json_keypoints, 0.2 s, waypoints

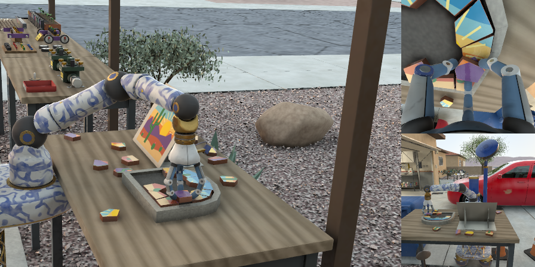R 426 -443 57, -1 -8 -100, -16 -98 8, 48, tips 0 -31 146, 27 16 146, -30 17 147. Base. Camera -161 -1830 709, 40 87 -30, 92 -40 6
{"arm": {"points": [427.9, -433.9, 177.0, 431.7, -409.4, 54.7, 420.8, -476.7, 60.0], "thumb": [0.0, -30.7, 146.2], "index": [26.9, 16.2, 146.2], "middle": [-29.9, 17.3, 146.5]}, "base": [0.0, 0.0, 0.000]}

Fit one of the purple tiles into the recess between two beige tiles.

{"arm": {"points": [428.6, -433.2, 178.7, 432.6, -407.5, 56.4, 421.3, -477.2, 61.9], "thumb": [0.0, -32.7, 146.2], "index": [27.2, 17.0, 146.1], "middle": [-30.0, 17.9, 146.3]}, "base": [0.0, 0.1, 0.000]}
